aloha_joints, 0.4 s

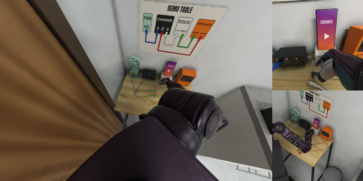R joints -37 34 25 89 -159 19 -92, 290 -516 905, 64 20 -75, 23 -97 -6, 11, tips 13 22 104, 13 55 105, 6 37 62, -8 33 55, -18 33 50. Torso joints 856. Base. Head -42 60. Camera 98 -48 1560, 37 -33 -87, -67 -74 0
[-0.650, 0.593, 0.443, 1.548, -2.776, 0.340, -1.598, 0.14, 0.013, 0.022, 0.104, 0.013, 0.055, 0.105, 0.006, 0.037, 0.062, -0.008, 0.033, 0.055, -0.018, 0.033, 0.050, 0.856, 0.000, 0.000, 0.000, -0.741, 1.052]

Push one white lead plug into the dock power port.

[-0.586, 0.559, 0.442, 1.441, -2.745, 0.293, -1.731, 0.03, 0.013, 0.023, 0.105, 0.013, 0.055, 0.105, 0.005, 0.037, 0.063, -0.008, 0.033, 0.056, -0.018, 0.033, 0.051, 0.855, 0.000, 0.000, 0.000, -0.739, 1.051]
